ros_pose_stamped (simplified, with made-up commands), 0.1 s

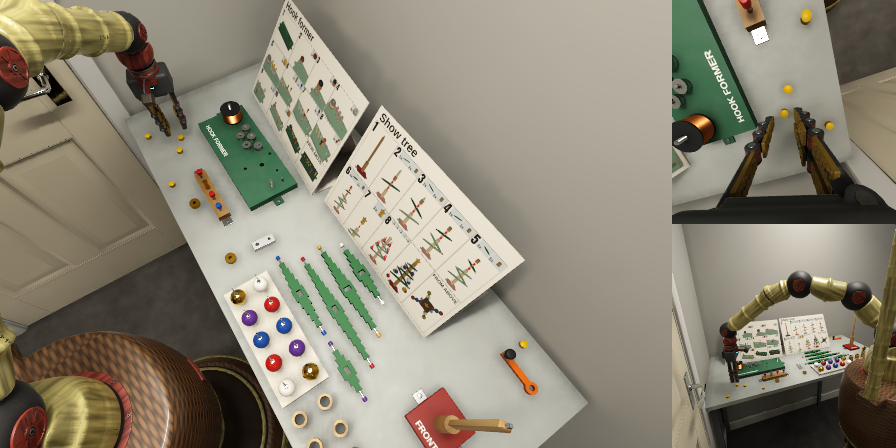R 529 557 62, 1 -1 -100, -89 45 -1, 32. Base. Camera 350 -272 877, 32 33 -89, 73 -69 1
pose: {position: {x: 0.5287, y: 0.5566, z: 0.0621}, orientation: {x: -0.523, y: 0.853, z: -0.004, w: 0.001}}
gripper: {position: 0.0322}
base: {forward: 0.0000, left: 0.0000, turn_left: 0.000}

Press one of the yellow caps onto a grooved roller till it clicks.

pose: {position: {x: 0.5285, y: 0.5565, z: 0.0595}, orientation: {x: -0.524, y: 0.852, z: -0.003, w: 0.002}}
base: {forward: -0.0001, left: -0.0001, turn_left: 0.000}
